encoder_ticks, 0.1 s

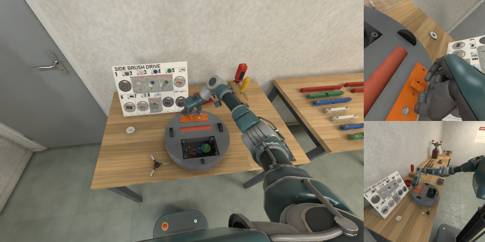R joints 49 25 -39 54 85 -82 -81, 605 -131 875, -2 7 -100, -1 100 7, 11, tips 17 28 106, 18 66 108, 7 43 74, -10 41 64, -22 40 57. Torso joints 780. Base. Camera 128 -13 1491, 58 -8 -81, -14 -99 0
2603,2338,1603,2663,3011,1113,1121,11,17,28,106,18,66,108,7,43,74,-10,41,64,-22,40,57,780,0,0,2048

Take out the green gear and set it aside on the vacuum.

2531,2421,1608,2843,3018,1166,1232,11,17,29,106,17,66,107,7,43,74,-10,41,65,-22,40,59,780,0,0,2048
